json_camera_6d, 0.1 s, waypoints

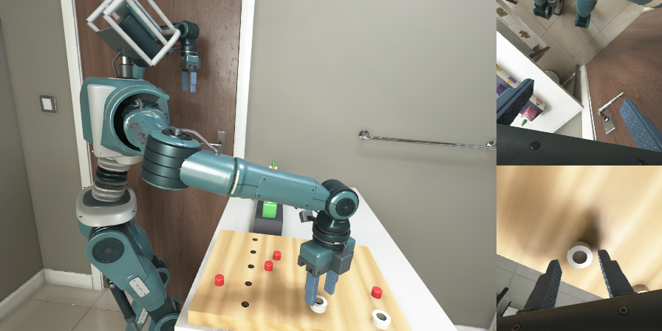R 148 260 573, -7 95 29, 82 -12 56, 47. L -236 -305 1105, -7 95 29, -45 -29 84, 110. Base. Camera 479, 7 -95 -29
{"right": {"position": [0.148, 0.260, 0.573], "rotation": [-0.567, -0.278, 0.775, 0.821, -0.115, 0.560], "gripper": 0.047}, "left": {"position": [-0.236, -0.305, 1.105], "rotation": [-0.889, 0.075, -0.452, -0.453, -0.290, 0.843], "gripper": 0.110}, "base": [0.000, 0.000, 0.000]}

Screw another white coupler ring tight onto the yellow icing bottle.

{"right": {"position": [0.147, 0.281, 0.581], "rotation": [-0.555, -0.278, 0.784, 0.829, -0.111, 0.547], "gripper": 0.047}, "left": {"position": [-0.236, -0.305, 1.105], "rotation": [-0.889, 0.075, -0.451, -0.452, -0.294, 0.842], "gripper": 0.110}, "base": [0.000, 0.000, 0.000]}
